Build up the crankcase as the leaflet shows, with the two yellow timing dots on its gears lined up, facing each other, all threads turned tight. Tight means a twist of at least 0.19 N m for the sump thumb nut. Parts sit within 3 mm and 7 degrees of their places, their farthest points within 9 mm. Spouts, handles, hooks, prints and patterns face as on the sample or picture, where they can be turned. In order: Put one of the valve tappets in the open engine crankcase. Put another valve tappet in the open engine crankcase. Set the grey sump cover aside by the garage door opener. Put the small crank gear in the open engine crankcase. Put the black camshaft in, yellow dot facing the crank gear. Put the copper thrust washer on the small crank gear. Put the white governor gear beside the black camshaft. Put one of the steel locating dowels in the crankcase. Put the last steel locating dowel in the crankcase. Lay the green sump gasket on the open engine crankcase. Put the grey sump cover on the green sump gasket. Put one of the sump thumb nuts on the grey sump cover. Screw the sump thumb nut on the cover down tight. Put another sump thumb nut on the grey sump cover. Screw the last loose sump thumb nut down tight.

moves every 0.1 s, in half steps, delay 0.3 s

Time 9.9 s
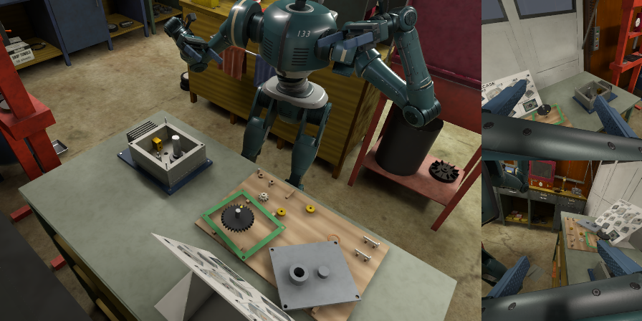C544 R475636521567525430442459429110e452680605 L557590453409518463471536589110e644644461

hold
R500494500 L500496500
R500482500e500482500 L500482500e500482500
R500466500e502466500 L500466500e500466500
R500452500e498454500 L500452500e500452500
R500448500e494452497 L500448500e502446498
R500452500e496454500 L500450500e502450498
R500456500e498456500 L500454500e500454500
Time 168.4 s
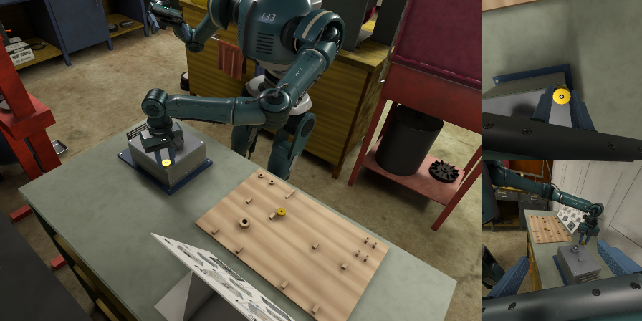C544 R443615527540525412422459453110e450659614 L444675428500600499403500476026e520620423

L500498500498610500500
L500498500500612500500
L500498500500612500500
L500498500498610500500
L500498500498610500500
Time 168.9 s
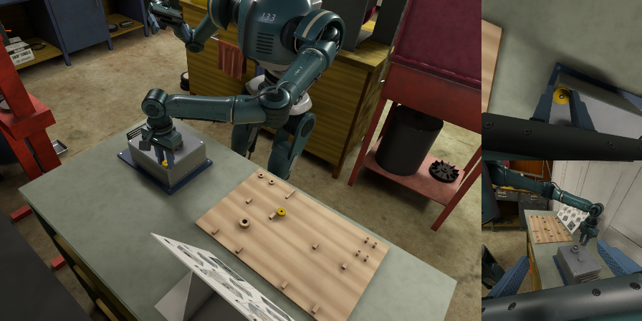C544 R443615527540525412422459453110e450659614 L444675428500600499428501569026e520618423

L500498500498610500500
L500498500498610500500
L500498500498610500500
L500498500498610500500
L500498500498610500500
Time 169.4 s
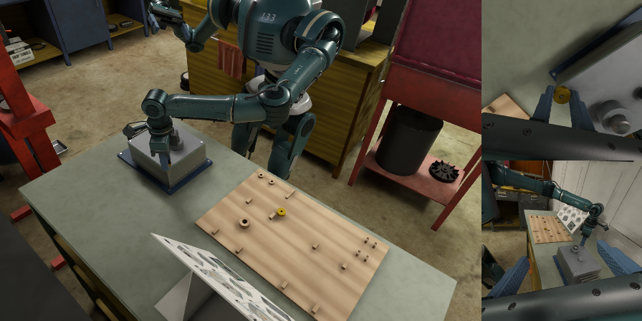C544 R443615527540525412422459453110e450659614 L444675428500600499520501598026e520616422

L500498500498610500500
L500498500498610500500
L500498500498610500500
L500498500498612500500
L500498500500612500500
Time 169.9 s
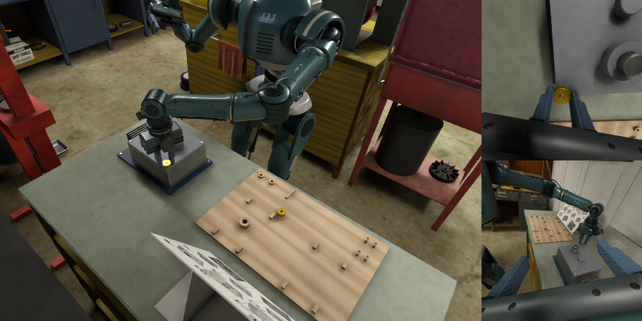C544 R443615527540525412422459453110e450659614 L445675428500600499593500536026e520615422

L498498500500610500500
L498498500500610500500
L498498500500610500500
L498498500498610500500
L498496500498602500500
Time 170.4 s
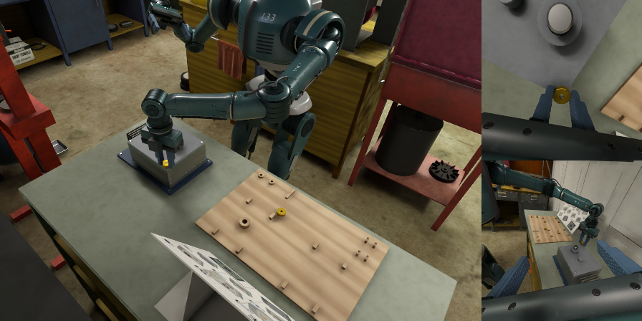C544 R443615527540525412422459453110e450659614 L445675428500600499580499440026e520614422

L498496500500566500500
L498496500500526500500
hold
hold
L498496500500498500510
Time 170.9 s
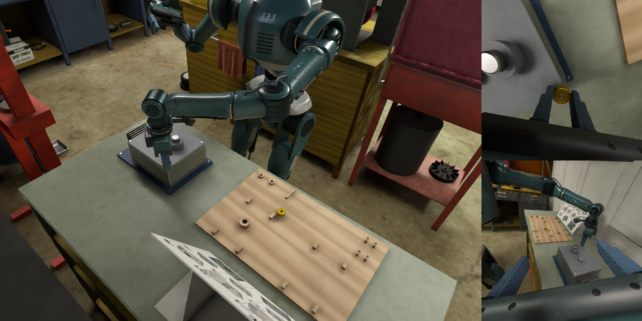C544 R443615527540525412422459453110e450659614 L445675428500600499513499401026e520613422

L498496500500498500509
hold
hold
L500502500500492500500
L500502502500456500500
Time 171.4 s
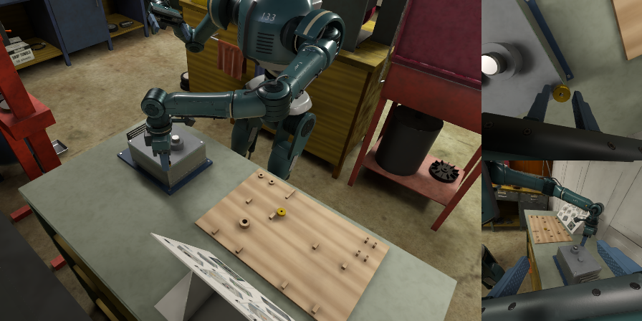C544 R443615527540525412422459453110e450659614 L444675428500600499513499401035e520613422

L500502502500416500500
L500500500500394500500
L500500500500390500500
L500500500500390500500
L500500500500390500500
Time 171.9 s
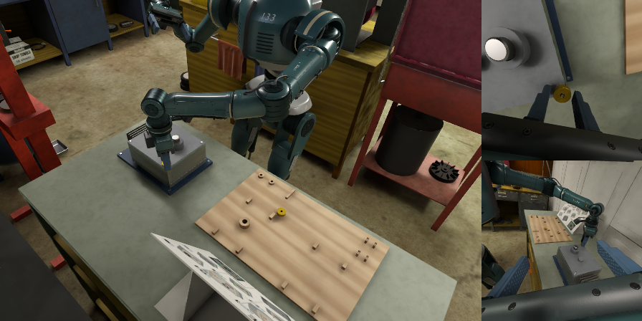C544 R443615527540525412422459453110e450659614 L444675428500600499551499414035e520614422

L500500500500390502500
L502500500500390502500
L502500498500390500500
L500500498502390500500
L500500500500390500500
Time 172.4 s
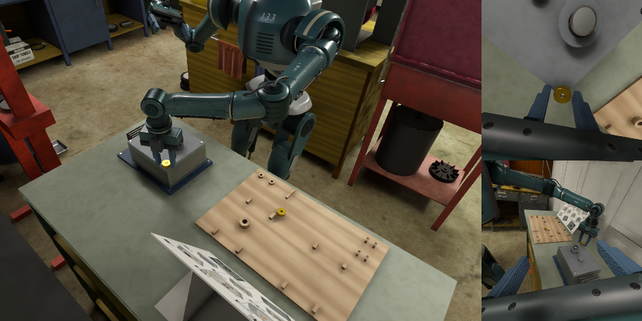C544 R443615527540525412422459453110e450659614 L444675428500600498600500497035e520615422

L500500500500390500500
L500500502500390500500
L500500500500388502500
L500500500500390502500
L500500500500390500500
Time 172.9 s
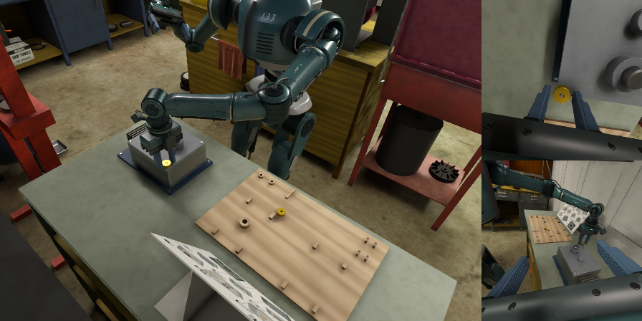C544 R443615527540525412422459453110e450659614 L444675428500600499556501583035e520616422

L500500500500390500500
L500500500500390500500
L500500500500390500500
L500500500500390500500
L500502500500390502500
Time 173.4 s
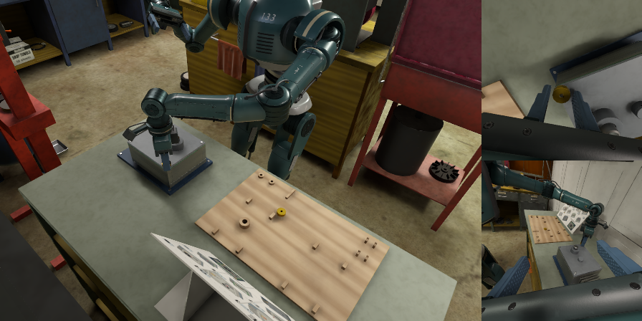C544 R443615527540525412422459453110e450659614 L444675428500600498459502591035e520617423

L500500500500390502500
L500500500500390500500
L500500500502390500500
L500502500500390500500
L500500500500396500500
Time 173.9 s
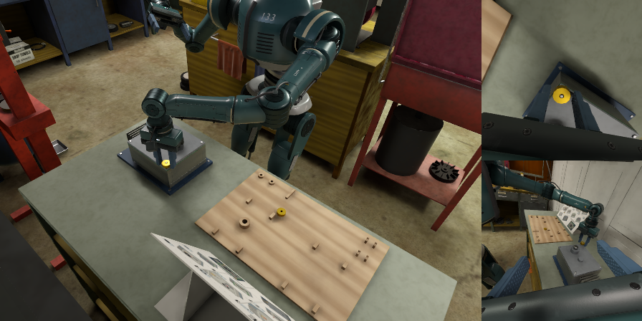C544 R443615527540525412422459453110e450659614 L444675428500600498401500515035e520619423

L500500500500434500500
L500500500500474500500
hold
L500500500500500500488
hold
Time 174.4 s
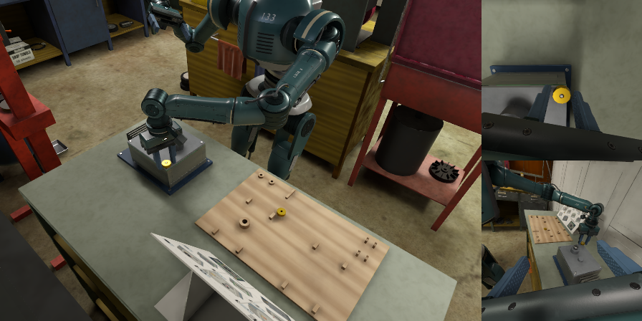C544 R443615527540525412422459453110e450659614 L444675428500600498420499440035e520621423

hold
hold
L500500500500508500500
L500500500500544500496
L500498500500582500500
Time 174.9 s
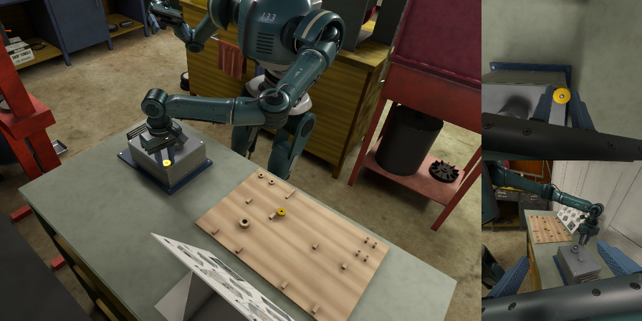C544 R443615527540525412422459453110e450659614 L444675428500600498421499439026e520621423

L500498500500602500500
L500498500500606500500
L500498500500608500500
L500498500500608500500
L500498500500606500500
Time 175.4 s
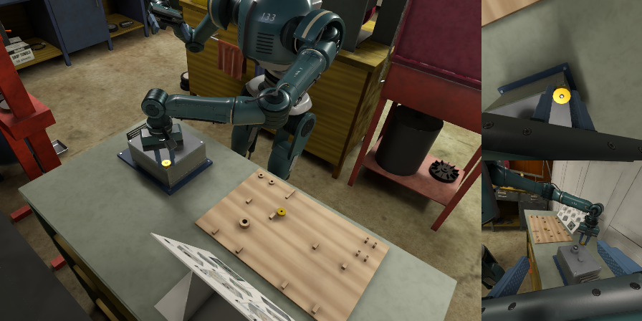C544 R443615527540525412422459453110e450659614 L444675428500600499400500494026e520619423

L500498500500606500500
L500498500500606500500
L500498500498606500500
L500498500498606500500
L500498500498606500500
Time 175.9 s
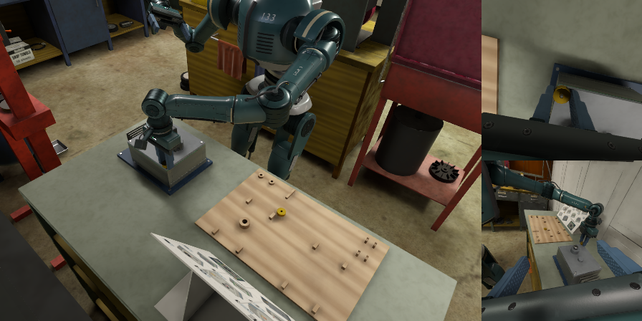C544 R443615527540525412422459453110e450659614 L444675428500600499439501579026e520618422

L500498500498606500500
L500498500498608500500
L500498500498608500500
L500498500498606500500
L500498500498606500500
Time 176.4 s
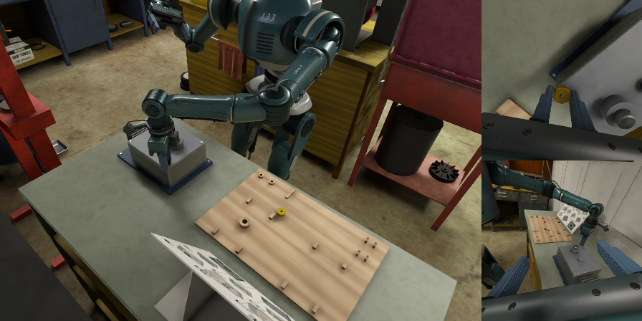C544 R443615527540525412422459453110e450659614 L445675428500600499531501595026e520616422

L500498500498606500500
L500498500498606500500
L500498500498608500500
L500496500500608500500
L500496500500606500500
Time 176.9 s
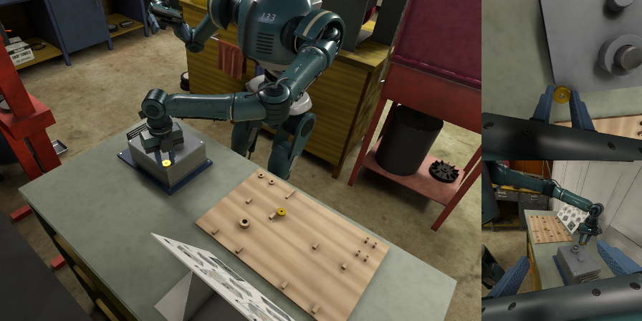C544 R443615527540525412422459453110e450659614 L445675428500600499596500528026e520615422

L500496500500606500500
L500496500498606500500
L498496500498606500500
L498496500498600500500
L500496500500566500500
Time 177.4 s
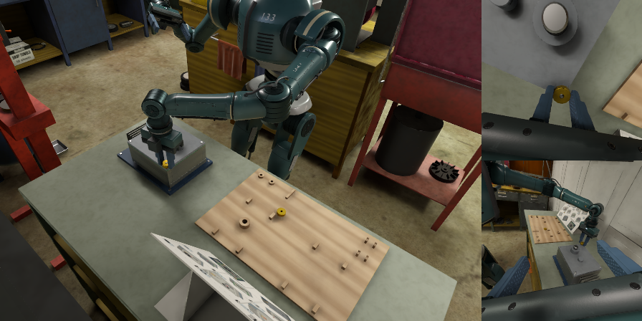C544 R443615527540525412422459453110e450659614 L445675428500600499577499436026e520614422

hold
hold
hold
hold
hold
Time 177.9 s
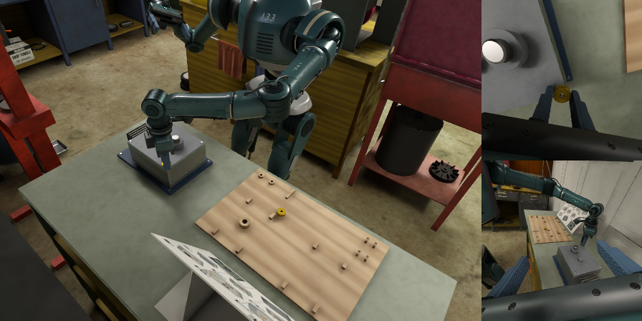C544 R442615527540525412422459453110e450659614 L444675428500600499531499405027e520613422

L502494502
hold
hold
hold
L502494502500502500510
L502494502500502500508
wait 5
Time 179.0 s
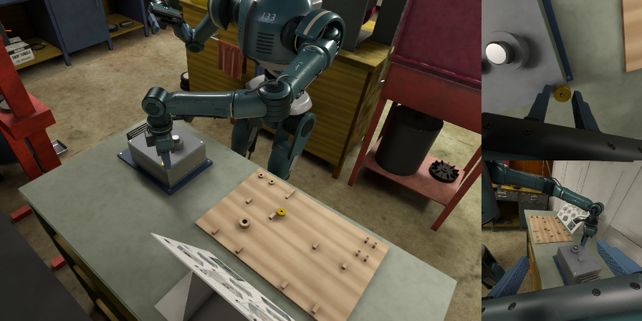C544 R443615527540525412422459453110e450659614 L445674428500600499530499405035e520613422

hold
hold
L498504500
hold
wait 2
L500488500498496500500
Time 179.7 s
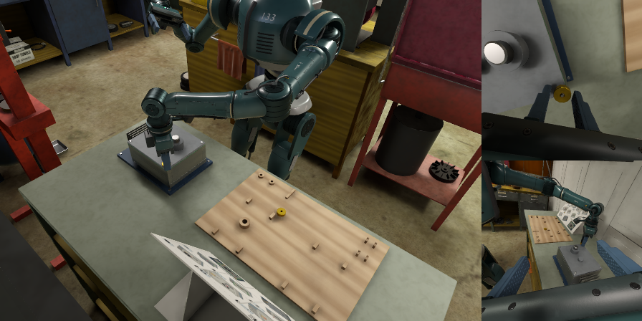C544 R443615527540525412422459453110e450659614 L444675428500600499530499405035e520613422

L500478500498492500500
L500470498498482504500
L502470496495472507503
L509476495495466507500
L515486494495464507500
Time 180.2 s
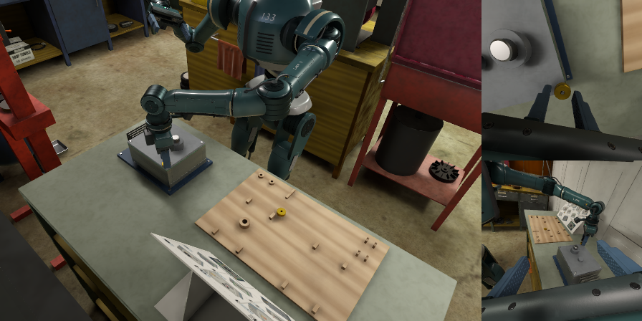C544 R443615527540525412422459453110e450659614 L444671428499600497536498407035e521612421

L521492491495464509500
L526496489495464511500
L528500487494464513500
L528504489494464513500
L528504489494466515500
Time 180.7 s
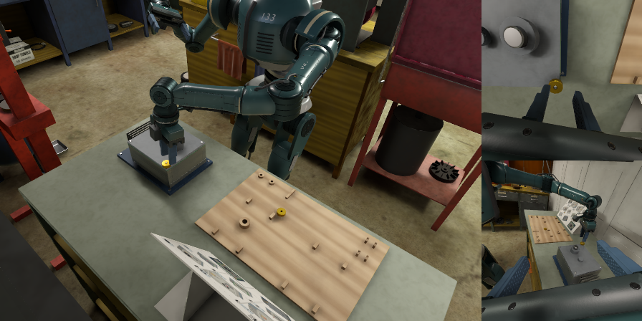C544 R443615527540525412422459453110e450659614 L449667426492599491564498423038e528610417

L530504488494466515500
L530504488494466515500
L530504488496466518500
L530504488496468518500
L530504488498468518500
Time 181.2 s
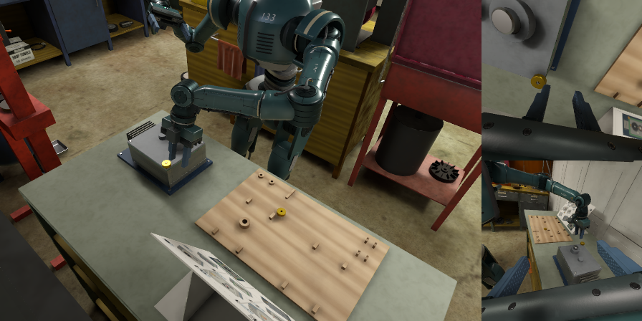C544 R443615527540525412422459453110e450659614 L456668422482597481585506447038e540611413

L530506488498468520500
L530506488498468520500
L532506488500468520500
L532506488502468520500
L532506486504468521500
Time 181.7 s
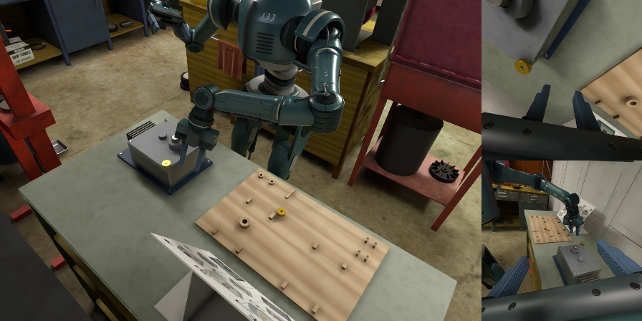C544 R443615527540525412422459453110e450659614 L464670419472592472594521474038e552613410

L534506488504468519500
L534506488506468519500
L534506488506468519500
L536506488508468519500
L536506488508468519500
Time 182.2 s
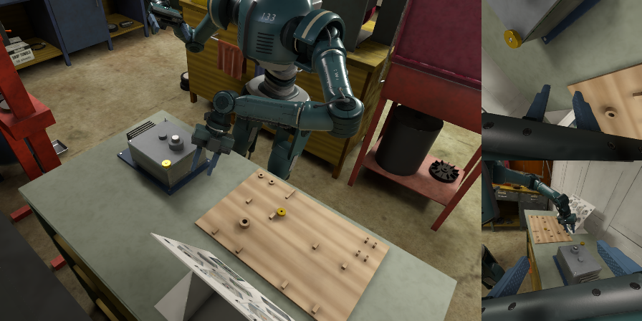C544 R443615527540525412422459453110e450659614 L473671416464587466592539503038e564616410

L536508488510468517500
L536508488512468518500
L536508488514468516500
L538508488514468514500
L538508488514468514500
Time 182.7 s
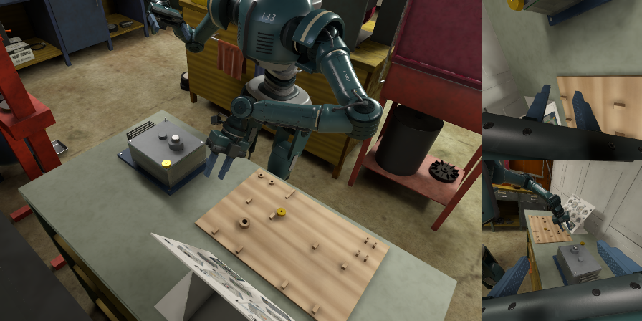C544 R443615527540525412422459453110e450659614 L482673413460584462579552533038e576618412

L538508488515468512500
L537508490517468510500
L535508490519468510500
L538510488519468508500
L537510490519468506500
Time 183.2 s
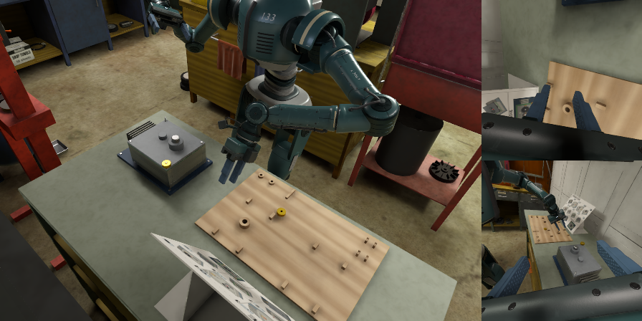C544 R443615527540525412422459453110e450659614 L492675410462584463558553561038e586617414

L537508490519468506500
L537508490520468504500
L537508490520468502500
L537510492520468502500
L535510492520468500500
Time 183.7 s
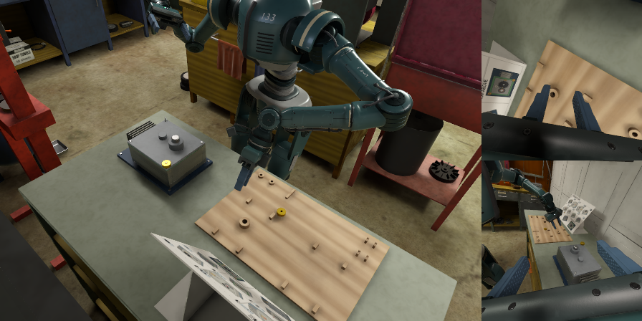C544 R443615527540525412422459453110e450659614 L502677407467589468533543584038e594614417

L535510492520468498500
L535510492520468498500
L537510492518468498500
L535508494519468496500
L535508494519468496500
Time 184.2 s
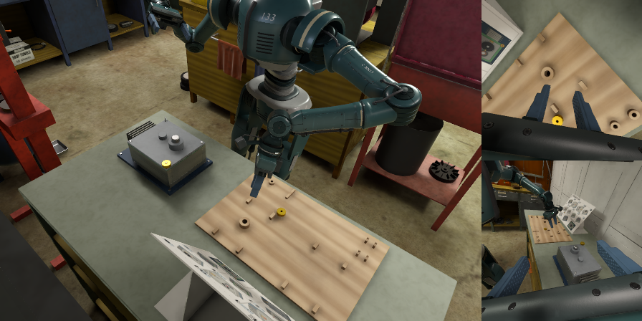C544 R443615527540525412422459453110e450659614 L511680405475594476506526596038e599612419

L533510494517466496500
L535510492517466494500
L535510494517466492500
L533510494515466494500
L531512494513466494500
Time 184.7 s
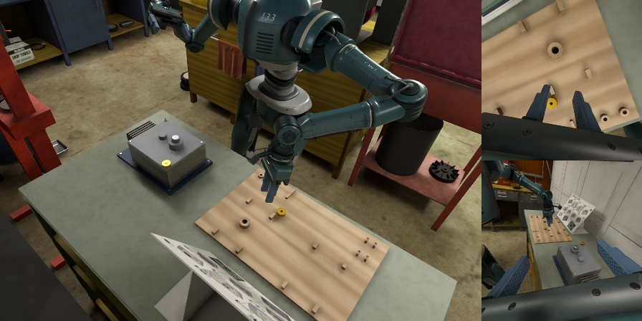C544 R443615527540525412422459453110e450659614 L521683403485598486476510597038e602610421

L531514494513464494500
L529516495511464491500
L525518495511466491500
L514524498509466493500
L508528501507468495500
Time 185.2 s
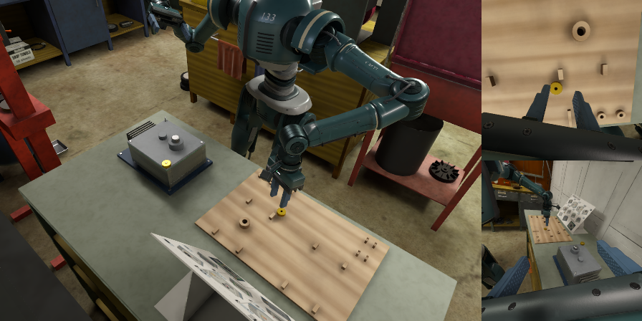C544 R443615527540525412422459453110e450659614 L529686401495600495447502585038e603610421

L504530500504478497500
L502526500502488498500
L500516500
hold
hold
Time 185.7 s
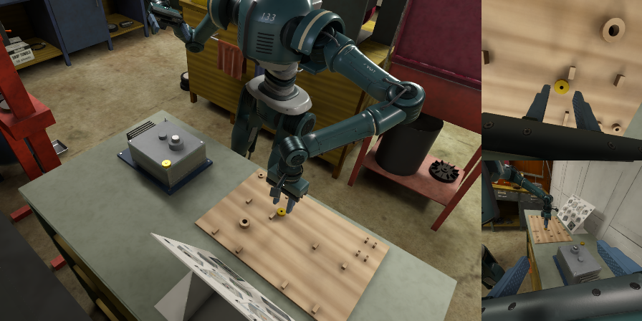C544 R443615527540525412422459453110e450659614 L532693401500600500429500570038e601612420

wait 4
L500498500
hold
hold
hold
L500512498500498500500
L500522498500496500500
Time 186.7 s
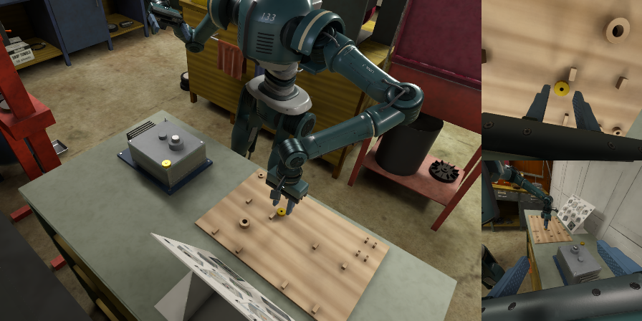C544 R443615527540525412422459453110e450659614 L531693401500600500428500570038e601612420

L500526500
L500524500e491502495
hold
L498504500
hold
L500500500500500500486
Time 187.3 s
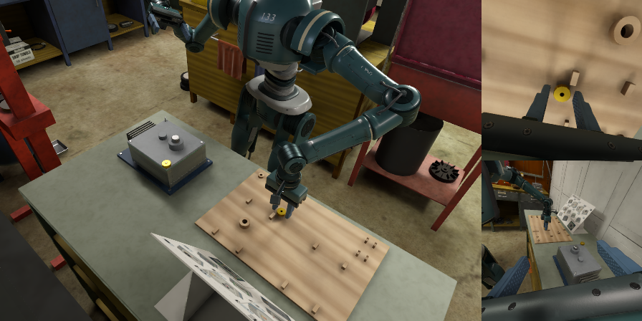C544 R443615527540525412422459453110e450659614 L532699401500600500427500569038e599613419

hold
hold
hold
hold
L500500500500500500496
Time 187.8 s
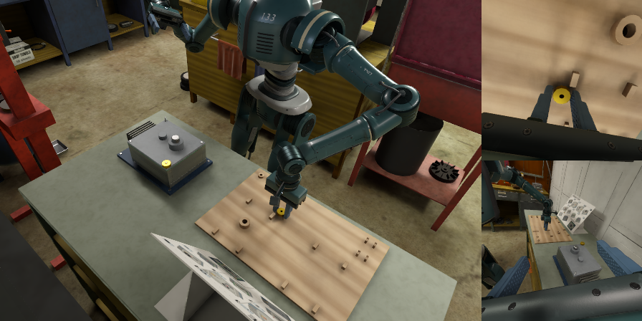C544 R443615527540525412422459453110e450659614 L531699401500600500427500569027e599613419

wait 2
L500484500500498500500
L498466502500496502500
L489442507497488508500
L476426517492480513500
L449432536490476519500
L427450554491474521500
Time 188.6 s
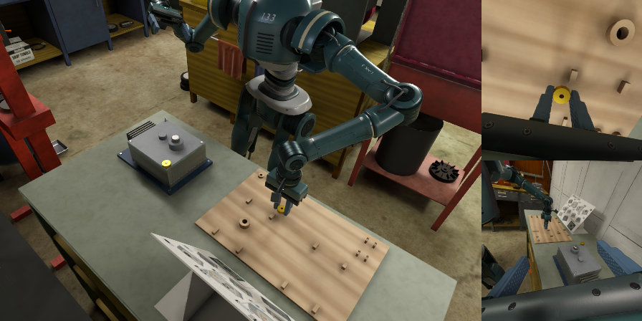C544 R443615527540525412422459453110e450659614 L530692402498600499424499565026e601611420

L414466564493474523500
L411472566493474525500
L411476570493474527500
L413478570495476526500
L413480570497476522500e429530473
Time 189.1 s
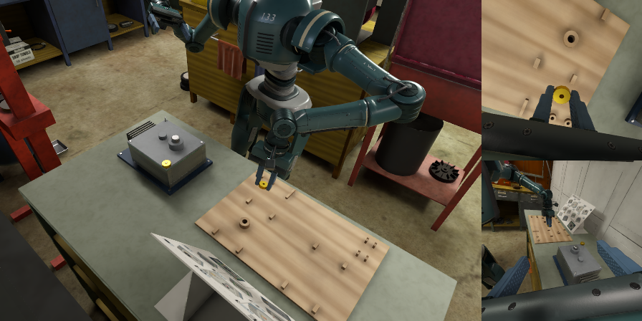C544 R443615527540525412422459453110e450659614 L512679415479597488413487547026e598612419

L413480570500476518500
L413478570502476514500
L415478572506478513500
L417480572509478507500
L417482572510476503500e366526506
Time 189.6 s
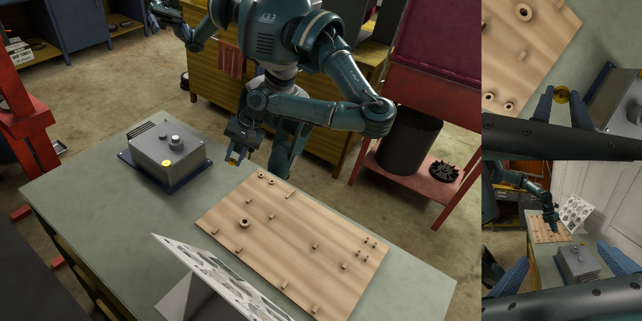C544 R443615527540525412422459453110e450659614 L489673434465592480408471527026e577621412

L417482572512476497500
L418482575515478494500
L420480575517478490500
L422482575518476488500
L422482575518476484500
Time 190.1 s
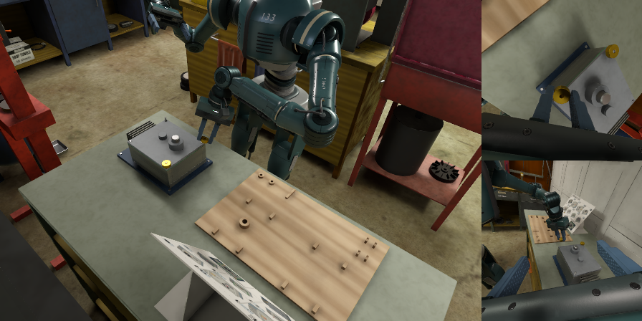C544 R443615527540525412422459453110e450659614 L468668453468593482405468504026e543628415

L422484577516476482500
L420484577517476480500
L422488575517474480500
L431502568514474484500
L443520555512474485500
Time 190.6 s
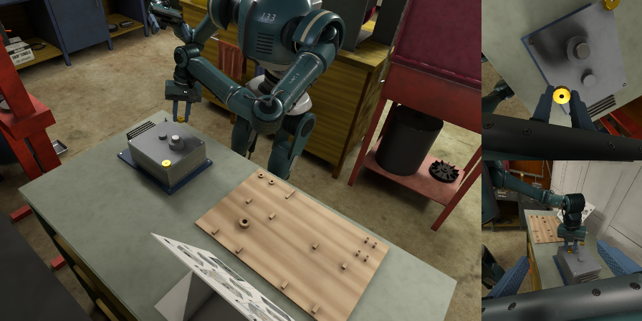C544 R443615527540525412422459453110e450659614 L447663474487599491403485479026e512627432

L468532532507482491500
L489534511502490496500
L500524498
hold
hold
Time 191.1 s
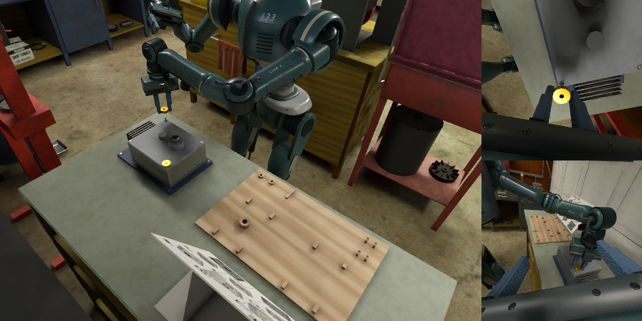C544 R443615527540525412422459453110e450659614 L435668486500600498408499460026e499627447

hold
L498502500
L498506500
L500510500
L500512500
L500514500
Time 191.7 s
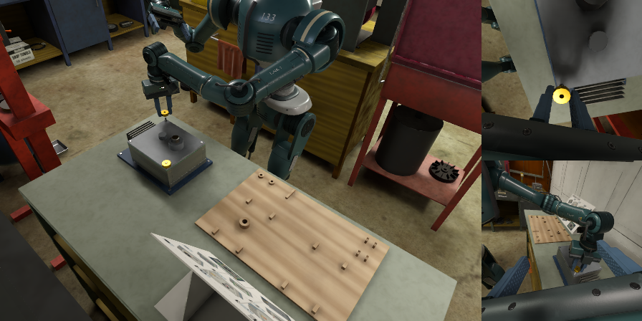C544 R443615527540525412422459453110e450659614 L435669485499600498408499460026e499628447

L500516500
L500518500
L500516500
hold
hold
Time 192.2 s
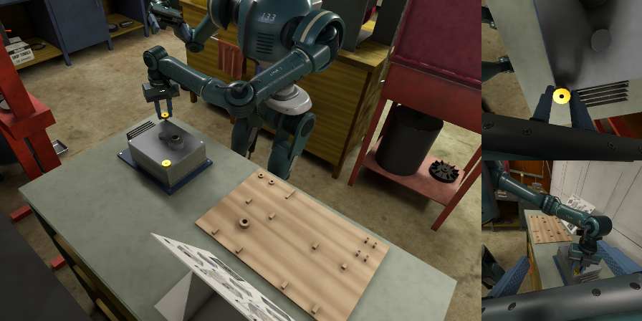C544 R443615527540525412422459453110e450659614 L435673485499600498408499460026e500630447

hold
L500504500500542500500
L500504500500586500500
L500504500500606500500
L500504500500608500500
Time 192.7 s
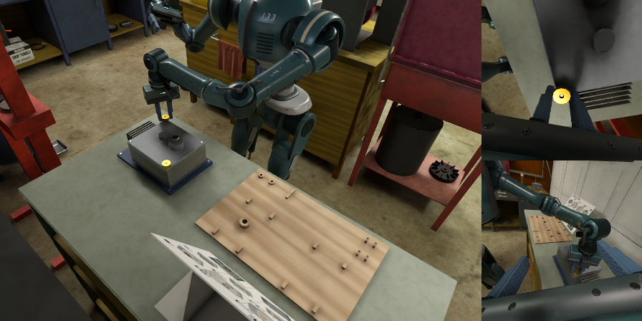C544 R443615527540525412422459453110e450659614 L435674485499600499405499470026e500629447

L500504500500608500500
L500504500500608500500
L500504500500608500500
L500502500500608500500
L500502500500606500500
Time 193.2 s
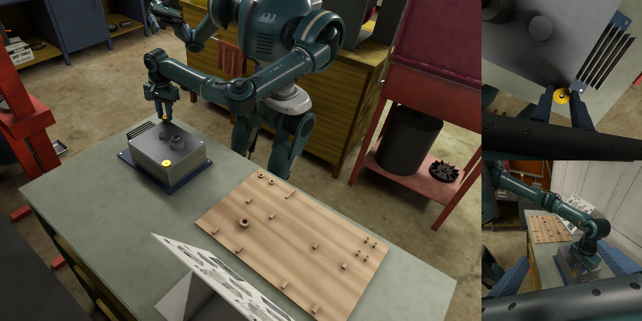C544 R443615527540525412422459453110e450659614 L435674485499600499421500562026e500625445

L500502500500606500500
L500502500500608500500
L500502500500608500500
L500502500498606500500
L500502500498606500500
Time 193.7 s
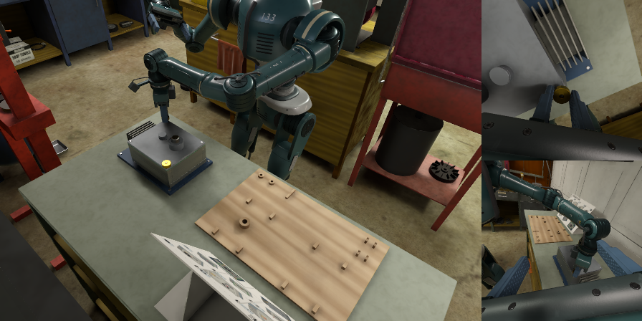C544 R443615527540525412422459453110e450659614 L435674486499600499507501600026e499621444

L500502500500606500500
L498502498500606500500
L498500498498606500500
L498500498498606500500
L498500498500608500500
